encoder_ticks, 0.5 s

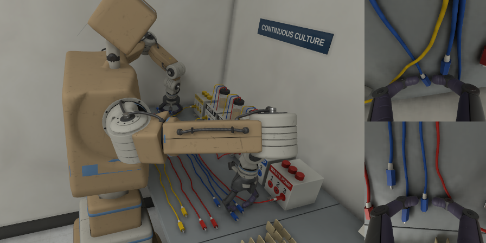R joints 107 33 -120 108 -65 5 160, 379 -258 -2, 0 0 -100, 100 5 0, 24, tips 0 -21 130, 0 20 130. L joints 113 49 -137 109 -72 -17 129, 381 483 0, 14 40 -90, -95 31 -1, 23, tips 0 20 129, 0 -20 130. Torso joints 422. Base. Camera -58 -775 635, 34 82 -46, 94 -34 7
3266,2419,678,3272,1306,2103,3868,24,0,-21,130,0,20,130,3336,2604,495,3285,1226,1856,3518,23,0,20,129,0,-20,130,422,0,0,2048

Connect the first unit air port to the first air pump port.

3264,2419,677,3272,1307,2102,3868,10,0,-15,130,0,13,130,3332,2603,494,3283,1229,1855,3517,10,0,14,130,0,-12,131,422,0,0,2048
